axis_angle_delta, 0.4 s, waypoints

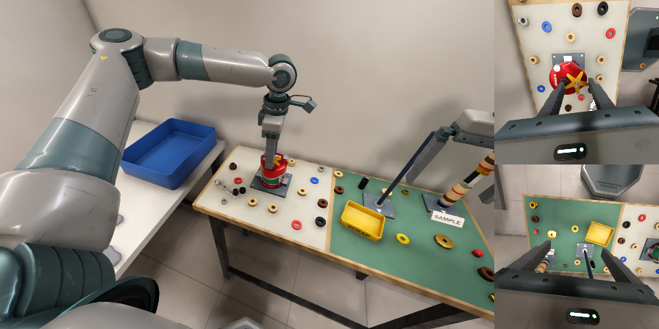R 585 -247 993, 0 0 -100, 0 100 0, 128. L 583 173 921, 0 0 -100, -98 -18 0, 59. Base. Camera 130 36 1320, 66 33 -68, 44 -90 0

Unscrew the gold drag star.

right position: 0.0 0.0 0.0
left position: -0.4 -0.4 0.0; rotation: 0.00 0.00 1.00 60.4; gripper: 4.9
base: 0.0 0.0 0.0
